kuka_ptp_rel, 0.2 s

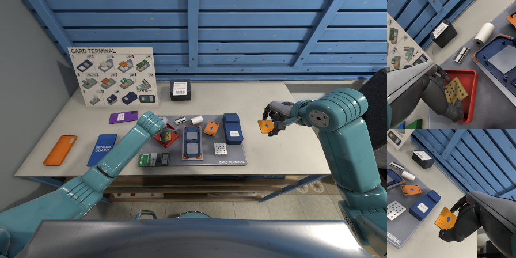R joints 19 35 -9 135 28 -101 29, 423 -265 197, 1 0 -100, 100 1 1, 34, tips 15 13 124, 15 80 126, 7 43 68. L joints 27 16 -39 96 4 -80 46, 494 136 25, -8 -1 -100, -99 -12 8, 37, tips 16 -11 114, 16 -82 113, 6 -44 67. Torso joints 373. Base. Head 0 54. Camera 120 0 599, 58 0 -81, 0 -100 0

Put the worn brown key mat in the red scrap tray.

R: GRIP(19.5)
L: PTP_REL {A1 0.28, A2 0.06, A3 0.20, A4 0.89, A5 0.27, A6 -1.08, A7 -0.19}
L: GRIP(36.7)
L: SET_middle({middle_x 0.0, middle_y 0.8, middle_z 3.9})
